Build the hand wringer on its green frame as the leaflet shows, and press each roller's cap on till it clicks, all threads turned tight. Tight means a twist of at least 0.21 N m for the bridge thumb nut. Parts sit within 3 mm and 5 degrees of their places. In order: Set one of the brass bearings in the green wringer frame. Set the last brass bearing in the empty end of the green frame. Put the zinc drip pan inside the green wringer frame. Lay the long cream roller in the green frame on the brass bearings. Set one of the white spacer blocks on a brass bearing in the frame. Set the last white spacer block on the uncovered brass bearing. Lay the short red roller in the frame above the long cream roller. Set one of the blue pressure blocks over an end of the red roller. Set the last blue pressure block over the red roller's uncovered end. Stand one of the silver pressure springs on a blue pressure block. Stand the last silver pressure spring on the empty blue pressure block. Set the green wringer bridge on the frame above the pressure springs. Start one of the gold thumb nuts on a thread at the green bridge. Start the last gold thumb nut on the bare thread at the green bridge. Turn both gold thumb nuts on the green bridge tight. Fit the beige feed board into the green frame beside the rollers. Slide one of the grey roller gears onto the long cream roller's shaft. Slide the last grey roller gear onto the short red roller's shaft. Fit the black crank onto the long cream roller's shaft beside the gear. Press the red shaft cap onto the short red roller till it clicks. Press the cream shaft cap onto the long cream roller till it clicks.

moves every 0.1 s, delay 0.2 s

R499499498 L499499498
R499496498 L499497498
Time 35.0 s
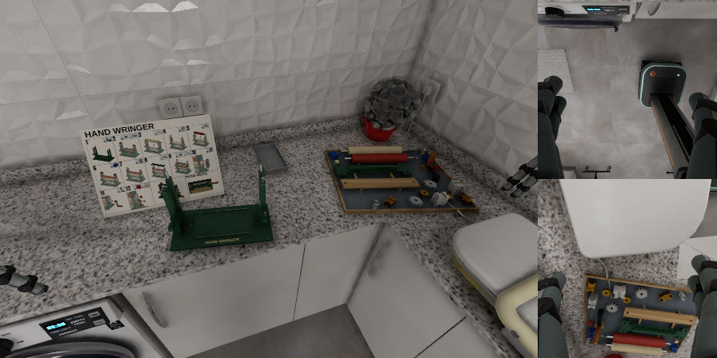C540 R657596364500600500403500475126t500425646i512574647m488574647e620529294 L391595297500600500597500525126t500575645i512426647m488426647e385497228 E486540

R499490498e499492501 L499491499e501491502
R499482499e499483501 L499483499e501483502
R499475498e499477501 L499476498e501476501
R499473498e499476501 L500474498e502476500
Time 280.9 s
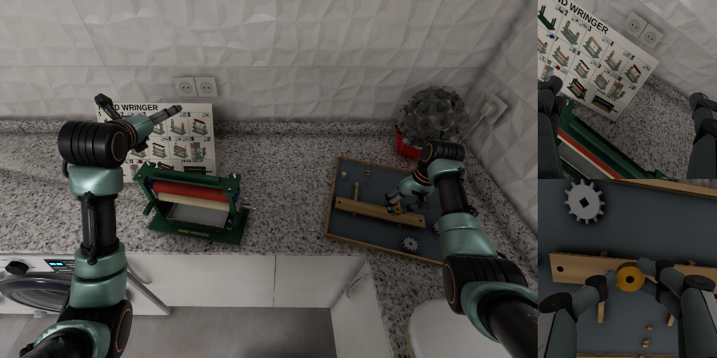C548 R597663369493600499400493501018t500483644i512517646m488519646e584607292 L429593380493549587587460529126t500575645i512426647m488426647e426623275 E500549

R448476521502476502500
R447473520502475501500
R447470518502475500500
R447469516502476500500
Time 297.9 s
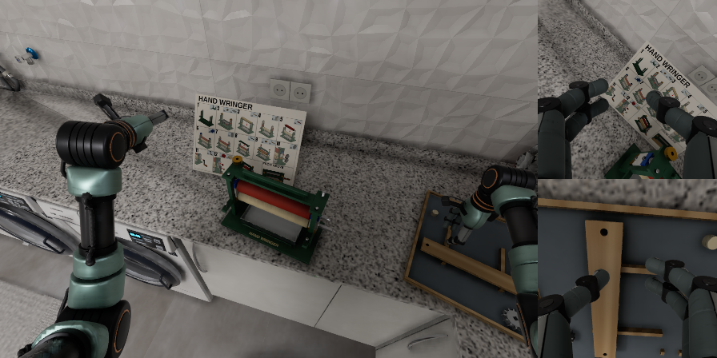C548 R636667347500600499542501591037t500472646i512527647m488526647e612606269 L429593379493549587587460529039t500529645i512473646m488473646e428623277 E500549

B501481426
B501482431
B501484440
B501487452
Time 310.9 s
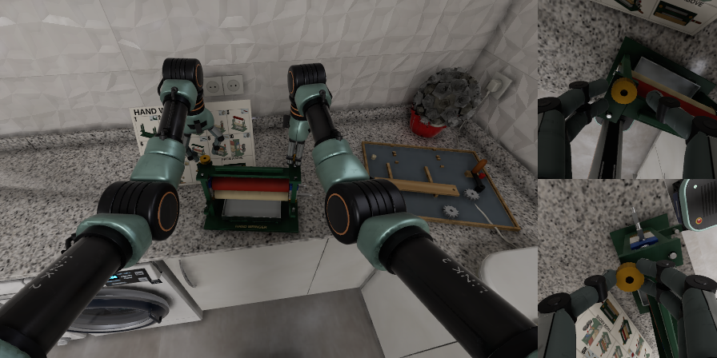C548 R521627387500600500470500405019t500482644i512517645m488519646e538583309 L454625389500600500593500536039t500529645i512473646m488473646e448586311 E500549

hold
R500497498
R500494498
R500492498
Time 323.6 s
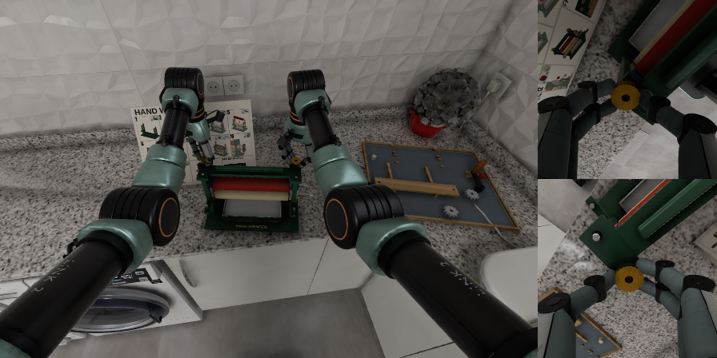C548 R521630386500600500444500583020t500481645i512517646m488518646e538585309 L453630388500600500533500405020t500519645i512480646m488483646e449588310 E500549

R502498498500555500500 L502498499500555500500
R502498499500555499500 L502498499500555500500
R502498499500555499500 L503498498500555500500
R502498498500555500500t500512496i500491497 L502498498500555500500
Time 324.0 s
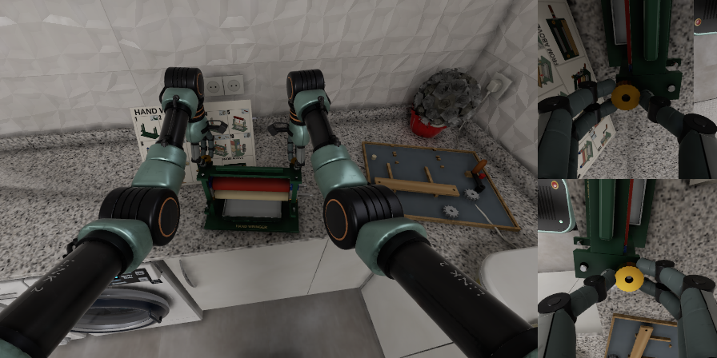C548 R520630386501600500518500598020t500481645i512517646m488518646e538585308 L453630388500600499457499410020t500519645i512481646m488483646e449588310 E500549

R502498498501554500500m500491497 L503499498500554500500
R503498498500554500500 L503498498500554500500
R502498498500554500500t500511495i500492497m500492497 L502498498500554500500i500508498
R502498498500554500500t500511496i500493498 L502498498500554500500t500490496
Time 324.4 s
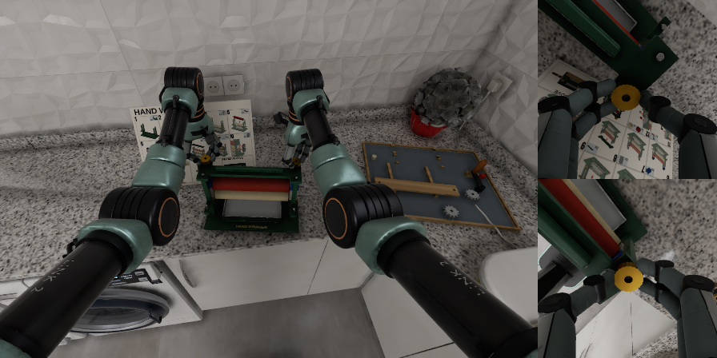C548 R520630386501600500576500565020t500480645i512517646m488518646e538584308 L453630388500600500410500457020t500519645i512481646m488483646e448588310 E500549

R502498497501555500500m500493498 L502498497500555500500i500509497
R502498497501555500500 L502498497500555500500t500492497i500508498
R502498497500554500500 L502498497500554500500t500491497i500509497
R502498497500553500500 L502498497500553500500
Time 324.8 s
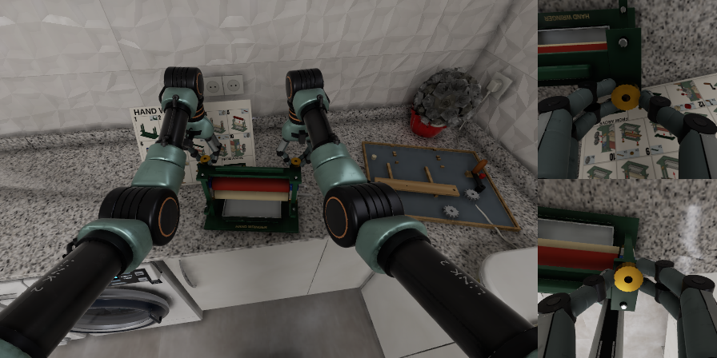C548 R520630386500600500600500492020t500480645i512517646m488518646e538584308 L453630388500600500406500533020t500519645i512480647m488483646e448588310 E500549

R502498497500554500500 L502498497500554501500m500505498
R502498497500554500500 L501498497500554501500t500490496
R502498497500546500500 L501498498500546500500t500492497i500508498m500503499
R501498497500535500500 L501498498500535500500t500493498i500507498m500502500
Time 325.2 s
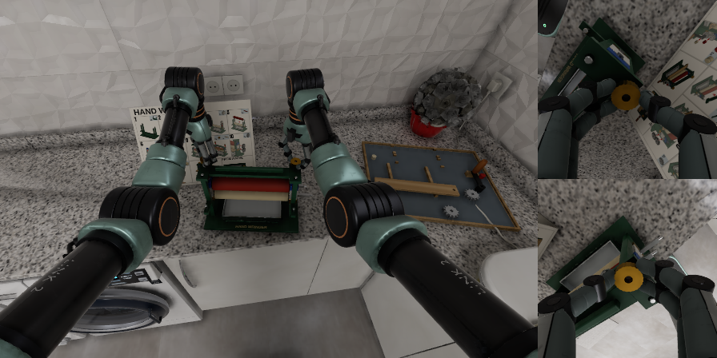C548 R520630386500600499560500420020t500480645i512517646m488518646e538584308 L453630389500600500463500593020t500519645i512481647m488483646e448588310 E500549

R501498497500521500500 L501498498500521500500
Lm500503499
hold
hold
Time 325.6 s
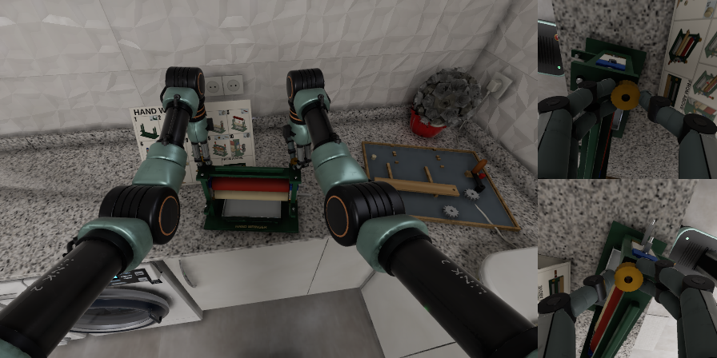C548 R521630386500600499538499408020t500480645i512517646m488518646e538584309 L453630389500600499487501599021t500519645i512480647m488482647e448587310 E500549

R500498498500494500500t500505498i500497499m500496499 L500498497501494500500t500497499i500504499m500501500
R500498497500487500500t500499500i500499500m500499500 L500498497501487500500t500501500i500501500m500500501
R500498497501476500500t500498500i500501500m500502500 L500499498500476500500t500501500i500498500m500498500
R500498497501465500500t500497500i500503500m500503500 L500499498500465500500t500502500i500497500m500497500
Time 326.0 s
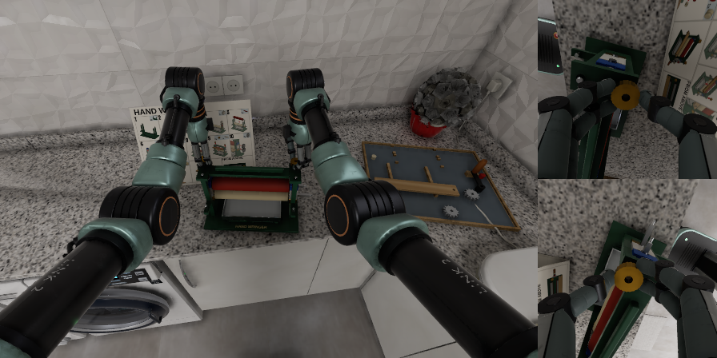C548 R520630386500600499546499411021t500480645i512518647m488519646e538583309 L453630389500600500479500598022t500520646i512480647m488482647e448588310 E500549

R500499498500455500500t500497500i500504500m500504500 L499499497500455500500t500503500i500495500m500496500
R500499498500447500500m500503500 L499499497500447500500t500503500i500497500
R501499497500445500500 L500499498500445500500
R501499497500444500500i500503500 L500499498500444500500m500498500
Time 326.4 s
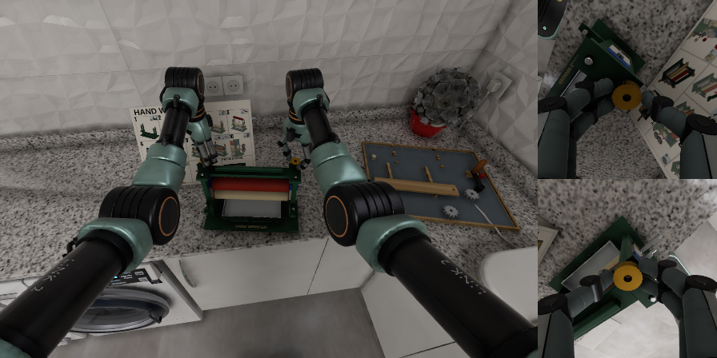C548 R520630386500600500588500453028t500476645i512521647m488522647e537584309 L453630389500600500427500568029t500523646i512476647m488479647e448588310 E500549

R501499497500443500500m500501500 L501498497500443500500
R500499497500443500500 L500498497500443500500
R500499497500443500500 L500499497501444500500
R501499497500443500500 L500499498501444500500
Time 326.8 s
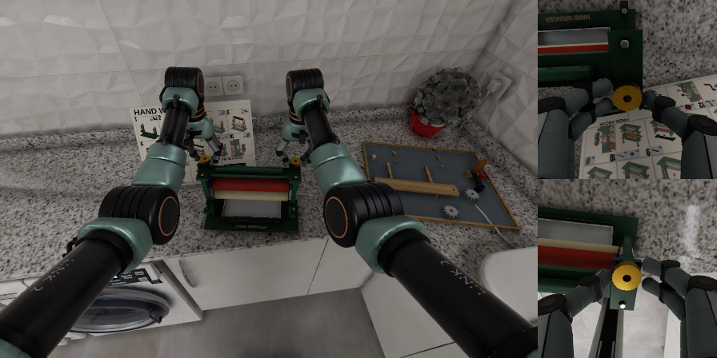C548 R520630386501600500591499540031t500476645i512524647m488523647e537584309 L453630389500600499401500485031t500524646i512476647m488477647e448588310 E500549

R501499497500442500500 L501499498500443500500
R501499498500443500500 L501498498500443500500
R501499498500443500500 L501499497500443500500
R502499498500443500500 L501499497501443500500
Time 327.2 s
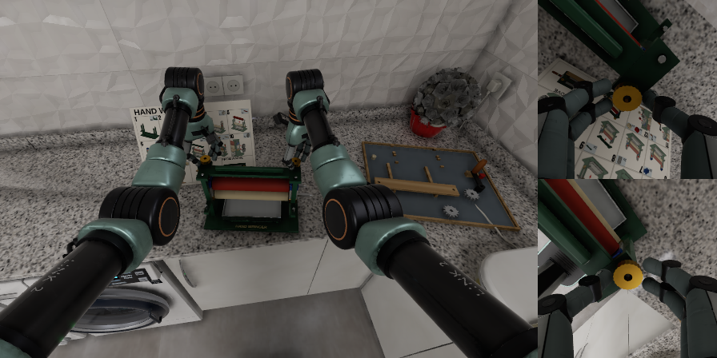C548 R520630386501600500542500591031t500476645i512524647m488523647e537585308 L453630388500600499435499424031t500524646i512476647m488477647e448588310 E500549

R502499498500444500500 L501499498501444500500
R501498498500443500500 L501499498500442499500
R501498498500444500500 L501498498500444499500
R501499498500443500500 L501498498500443500500
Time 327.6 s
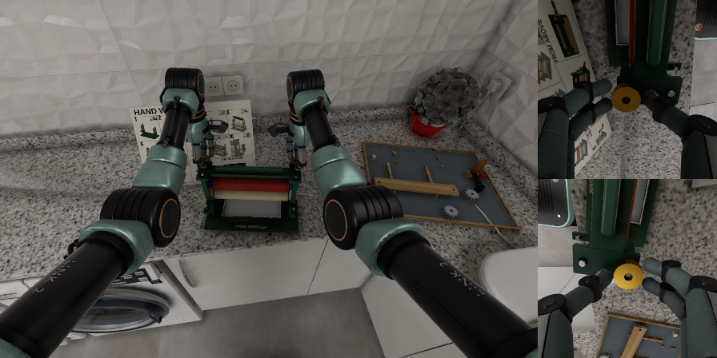C548 R521630386500600500454500589031t500476645i512524647m488523647e537585308 L453630388501600500521499402031t500524646i512476647m488477647e448588310 E500549

R501499498500443500500 L501499499500443500500
R501499498500443500500 L501499499501443500500
R501499499500444500500 L500499499501444500500
R501499499500443500500 L501499498500443500500
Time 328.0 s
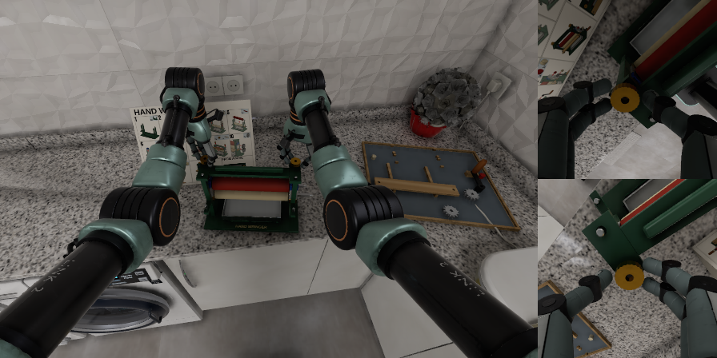C548 R521630386500600500404500527031t500476645i512524647m488523647e538585308 L454630388500600500586500448031t500524646i512476647m488477647e448588310 E500549

R501498499500444500500 L500498499500444500500
R500499498500444500500 L500498499500444500500
R500499498500443500500 L500499499500443500500
R500499498500442500500 L500499498500442500500
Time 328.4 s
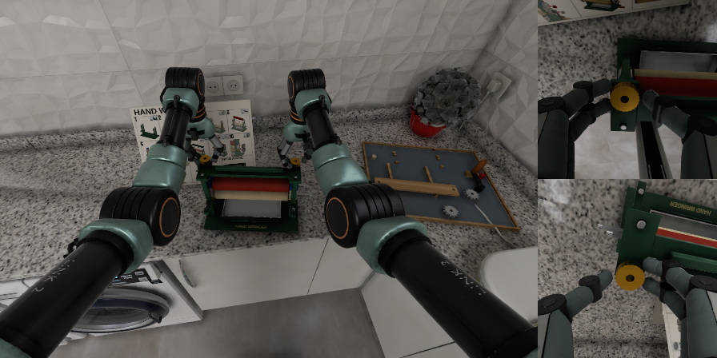C548 R521630386500600500409500459031t500476645i512524647m488523647e538584309 L454630389500600500599500515031t500524646i512476647m488477647e448588310 E500549

R500498499501444500500 L500499498500444500500
R500499498501445500500 L500499498500445500500
R500499498500452500500 L500499498500452500500
R500499498500462500500 L500498498501462500500
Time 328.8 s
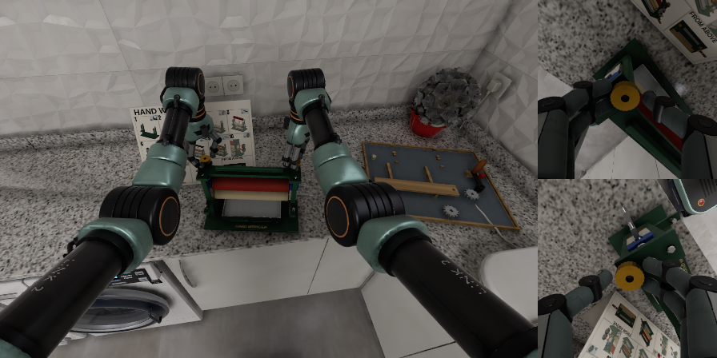C548 R521630386500600500475500403031t500476645i512524647m488523647e538584309 L453630389500600500550500587031t500524646i512476647m488477647e448588310 E500549

R500499498500478500500 L500498498501478500500
L500499498500492500500
R501498498
R501498498
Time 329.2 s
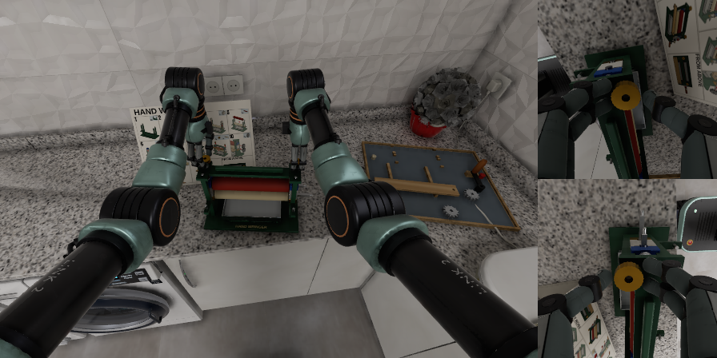C548 R520630386500600499502499400031t500476645i512524647m488523647e538584309 L453630389500600500525500597031t500524646i512476647m488477647e448588310 E500549

Rt500504500i500495500m500496500 Lt500495500i500505500m500505500
Rt500505500i500494500m500495500 Lt500494500i500506500m500506500
Rm500495500
Rt500502499i500497499m500498499 Lt500496499i500503499m500503499
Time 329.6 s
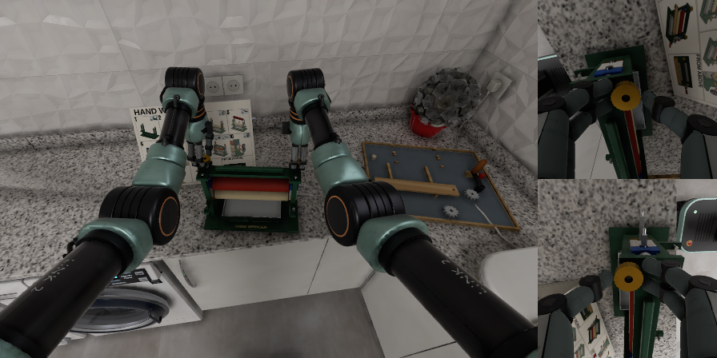C548 R521630386500600500501500400024t500479645i512520647m488521647e538584309 L453630389500600500525500597024t500521646i512480647m488480647e448588310 E500549

Rt500510496i500493497m500492497 Lt500492497i500505498m500506498
Rt500518493i500487495m500486495 Lt500490496i500507497m500508497
R501499498500502500500t500518493m500486495 L501499498500502500500t500491497i500505498m500507498
R501498498500512500500t500519492i500487495m500484494 L501498498500513500500t500491497i500507498m500508498
R501498497501526500500t500513495i500491497m500488496 L501498498500526500500t500490496i500508498m500509497
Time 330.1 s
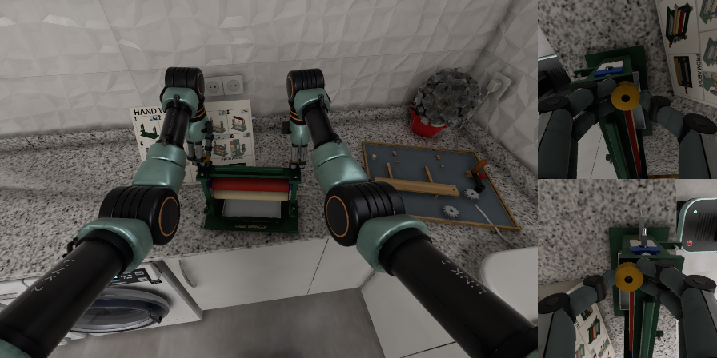C548 R521630386500600499501499400020t500481645i512517646m488519646e538584309 L453630389500600500525500597021t500519645i512481646m488481647e448588310 E500549

R501498497501540500500t500511496i500493498m500489497 L501498498500540500500t500489496
R501498498500549500500 L501498498500549500500
R501498498500553500500t500510496m500490497 L501498498501553500500
R501499498500554500500 L501498498501554500500
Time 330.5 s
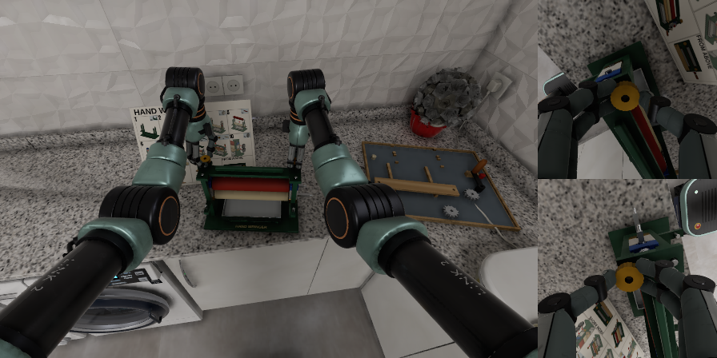C548 R521630386500600500460500408020t500481645i512517646m488520646e538584309 L453630389500600500563500578021t500519645i512481646m488481647e448587310 E500549

R501499498500554500500t500511496i500492497m500488496 L501498498500555500500
R501499498500555500500t500509497i500493498m500490497 L501498498500555500500
R501499498500554500500t500510496m500489496 L501498498500554500500t500491497i500507498
R501498498501555500500t500512496i500491497m500488496 L500498498500555500500
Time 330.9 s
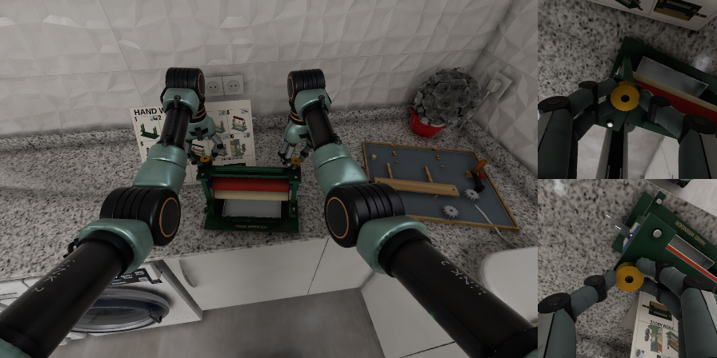C548 R521630386500600500408500462020t500481645i512517646m488520646e538585309 L454630389500600500599500512021t500519645i512481647m488481647e449588310 E500549

R501499498501554500500t500513495i500490497m500487496 L501498498500555500500
R501499499500555500500 L501498498500555500500
R501498499500555500500i500491497m500488496 L501498499500554500500m500508497
R502498499500555500500 L501498499500555500500t500491497
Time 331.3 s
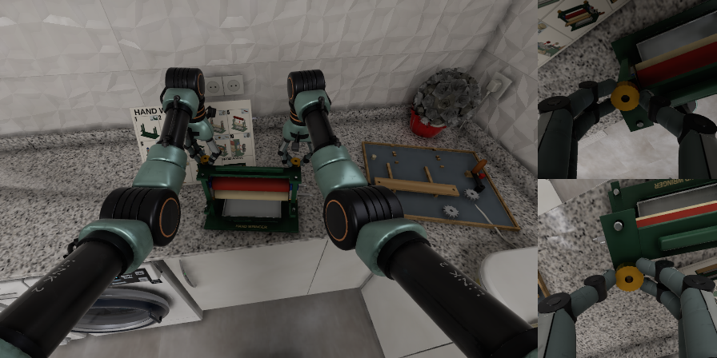C548 R521630386500600501407500537020t500481645i512516646m488519646e538585308 L454630388500600500579500439021t500519645i512481647m488481647e449588310 E500549

R502498498500554500500 L501498499500555500500i500506498
R502498499500554500500t500512496i500493498m500489497 L501498499500554500500m500508498
R502499498500555500500 L501498499500555500500
R502498498500555500500 L501498498500554500500
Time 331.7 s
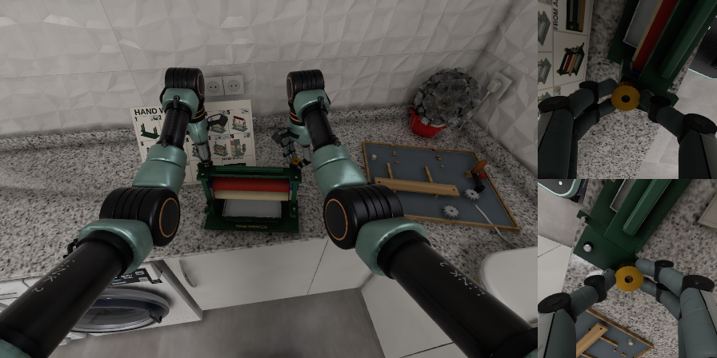C548 R521630386500600500460500592019t500481645i512516646m488519646e538585308 L453630388500600499513499401021t500520646i512482646m488481647e449588310 E500549

R502499498500555500500t500511496m500490497 L501498498500555500500t500491497m500507498
R502499498500554500500t500510497i500494498m500490497 L502498499500554500500t500492497i500505499
R502499498500554500500t500509497m500491497 L502498499500554500500i500504499m500506498
R502499498500555500500t500508497i500495498m500492497 L502498498501555500500
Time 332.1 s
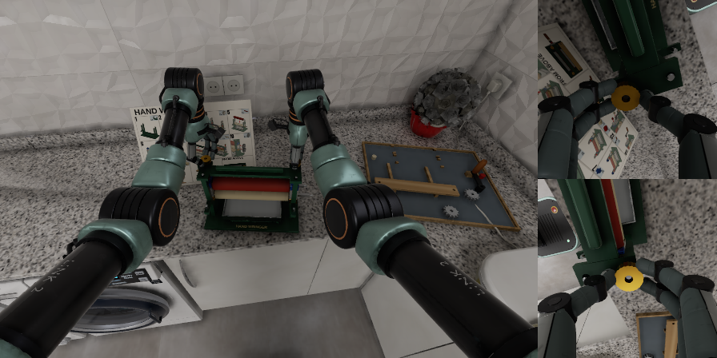C548 R520630386500600500544500590020t500481645i512516646m488519647e538585308 L453630388500600499433500426021t500520646i512482646m488482647e448588310 E500549

R502499498500554500500i500496498 L502498498501554500500
R502499498500555500500t500508497 L502498498500555500500
R502499497500554500500t500505498i500498499m500495498 L502498498500554501500
R502498497500555500500t500506498i500497499m500494498 L502498498500555501500
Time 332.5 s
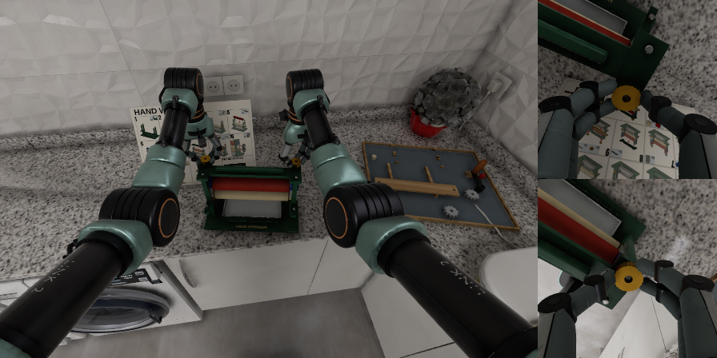C548 R520630386500600500595500532020t500481645i512517646m488519646e538584308 L453630388500600500400500494021t500520646i512482647m488482647e448588310 E500549

R502498497500555500500t500507497m500493498 L502498498500556500500
R502498498500554500500t500510496i500494498m500491497 L502498498500554500500
R502498497500554500500t500512495i500493498m500490497 L502498498500553500500
R501498497500554500500t500514495i500492497m500489496 L502498498500553500500
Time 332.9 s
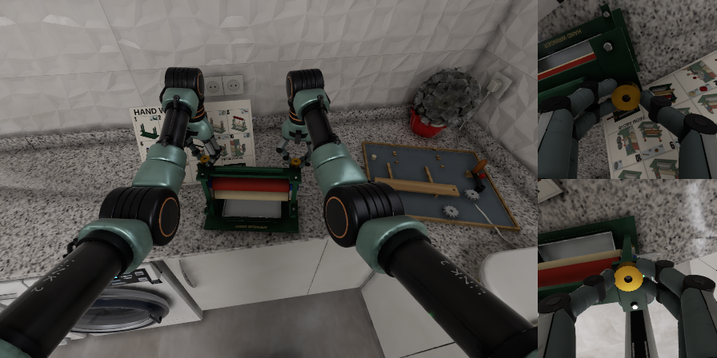C548 R520630386500600500590500457020t500480645i512517646m488519646e538584308 L453630389500600500425500566021t500520646i512482647m488482647e448588310 E500549

R501498497500546500500m500488496 L502498498500546500500
R501498497500535500500t500514494i500492497 L501498498500536500500t500491497i500505498m500507498
R501498497500521500500 L501498498500522500500i500506498
Lt500490497
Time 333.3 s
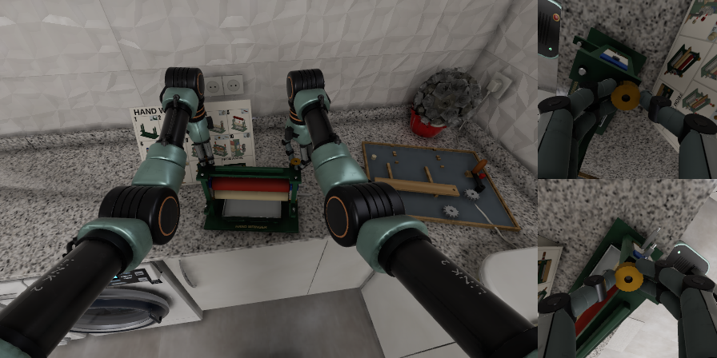C548 R520630386500600500550500413020t500481645i512516646m488519646e538584309 L453630389500600500475500597021t500520645i512481647m488482647e448587310 E500549

Rt500513495
hold
Rt500511496i500494498m500491497 L501498497501499500500t500493498i500505499m500506498
R501498497500495500500t500504499i500498499m500497499 L501498497501494500500t500498499i500502499m500502499
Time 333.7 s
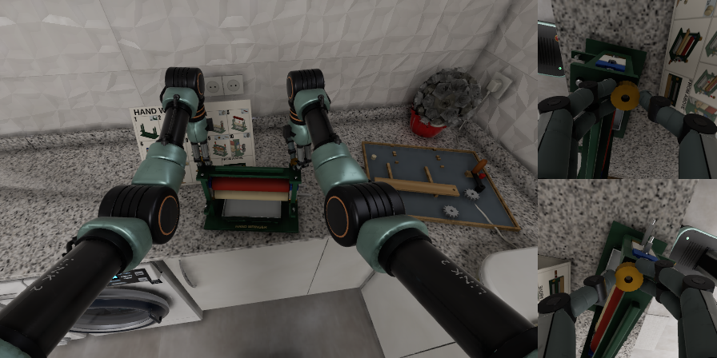C548 R521630386500600499539500408020t500481645i512516646m488519646e538584309 L453630389500600499487501599021t500519645i512481647m488481647e448587310 E500549

R500498497500487500500t500499500i500501500m500501500 L501498497500487500500t500501500i500499500m500499500
R500498497500476500500t500498500i500502500m500502500 L501498498500476500500t500502500i500498500m500498500
R500498497500465500500t500497500i500503500m500504500 L500498498500466500500t500503500i500496500m500497500
R500499497500455500500m500503500 L500499497500455500500t500504500i500496500m500496500
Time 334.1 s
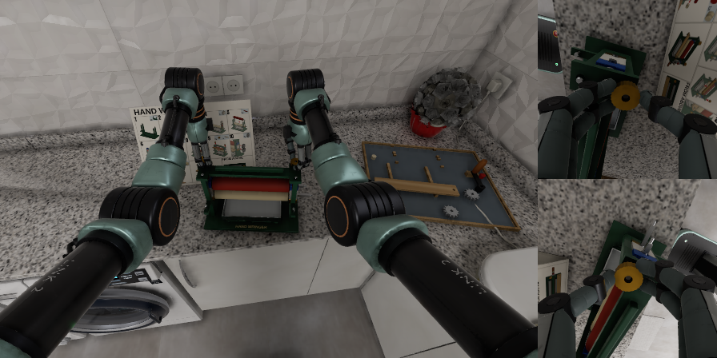C548 R520630386500600499550499413022t500479645i512517646m488520646e538584309 L453630389500600500475500597023t500521646i512480647m488480647e448588310 E500549

R500499497501448500500m500502500 L499499497500448500500i500497500
R501499498501444500500i500501500 L499499497500443500500i500499500
R501499498500443500500i500502500 L500499498500443500500
R501499497500443500500t500499500i500503500 L500499498500443500500
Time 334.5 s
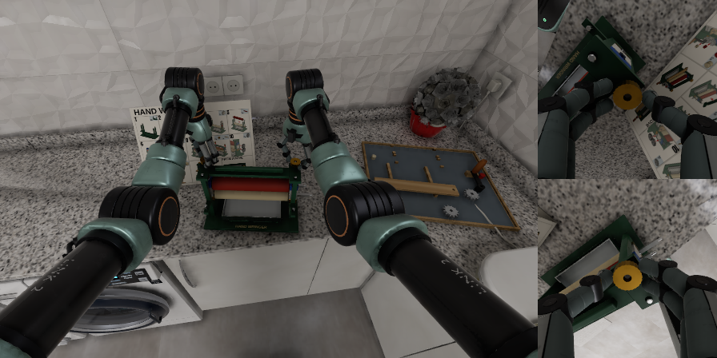C548 R520630386500600500593500463027t500477645i512520646m488523646e537584309 L453630389500600500421500561031t500525646i512476647m488477647e448588310 E500549

R501499497500444500500 L500499498500444500500
R501499497500443500500 L500499497500443500500
R501499497500443500500 L501499497500443500500
R501499497500443500500t500499500i500501500m500501500 L501499497500443500500
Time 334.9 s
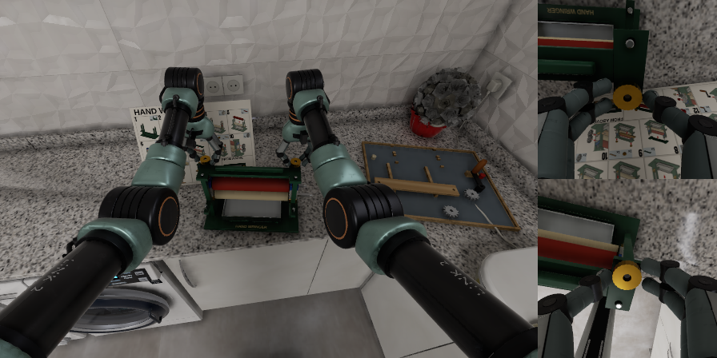C548 R520630386501600500586500550030t500476645i512523646m488523646e537585308 L453630389500600500403500474032t500525646i512476647m488476647e448588310 E500549

R501499498500444500500 L501499498500444500500
R501498498500444500500 L501499498500444500500
R501498498500444500500 L501498498501444500500
R501499498500442500500 L501498498501442500500
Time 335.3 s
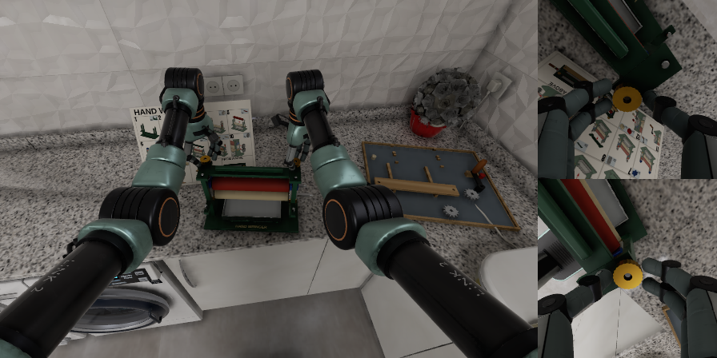C548 R520630386500600500533500594031t500475645i512523646m488524646e537585308 L453630388500600499443500418032t500525646i512476647m488476647e448588310 E500549

R501499498500443500500 L501499498500443500500
R501499498500444500500 L501499498500444500500
R501499498500443500500 L501499498500443500500
R501499498500443500500 L501499498500443500500
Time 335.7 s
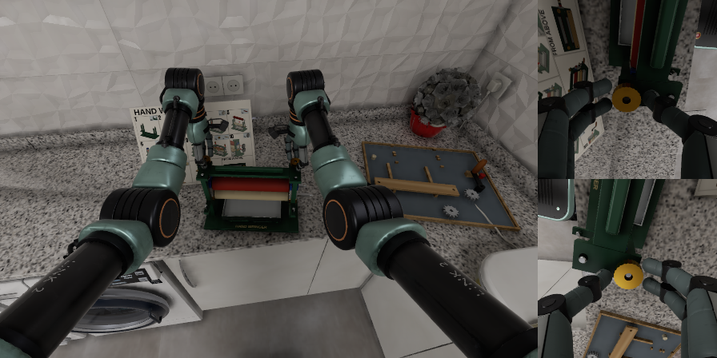C548 R521630386500600500446500584031t500475645i512523646m488524646e537585308 L453630388500600500530500405032t500525646i512476647m488476647e448588310 E500549

R501499498500443500500 L501498499501443500500
R501499499500444500500 L500498499501444500500
R501498499500443500500 L500499498500442500500
R501498499500442500500 L500499498500442500500
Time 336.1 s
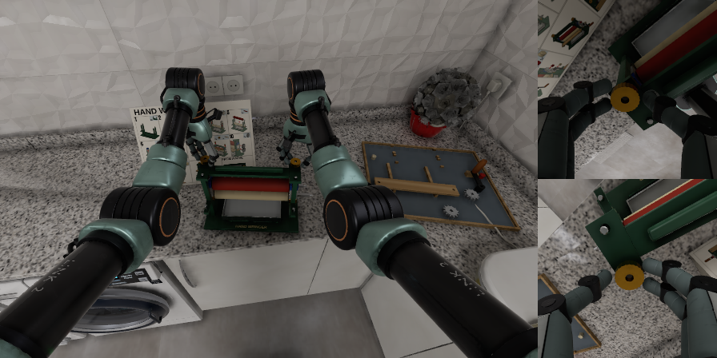C548 R521630386500600500402500519031t500475645i512523646m488524646e538585308 L454630389500600500590500456032t500525646i512476647m488476647e448588310 E500549

R501499498500442500500 L501499499500442500500
R500499498501443500500 L501499499501443500500
R500499498501443500500 L500498499501443500500
R500499498500443500500 L500499498500444500500
